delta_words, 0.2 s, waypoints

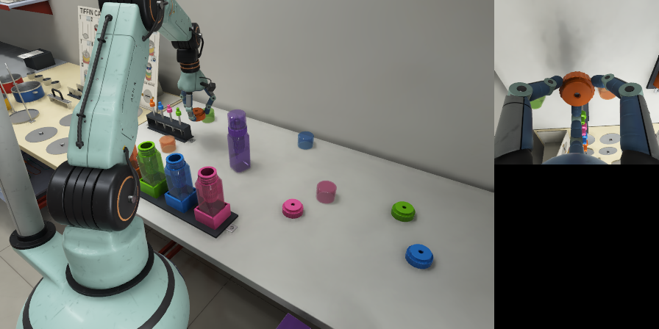R -193 546 1052, 0 100 1, -95 0 -32, 50, tips 0 -32 146, 29 17 146, -29 16 146. Base. Camera 671, -3 59 81, 100 5 0

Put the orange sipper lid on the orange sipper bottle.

R left 33 up 24 near 31 tipnear 1 ccw 14 close 14t500511497i484492494m515492495 B500500500
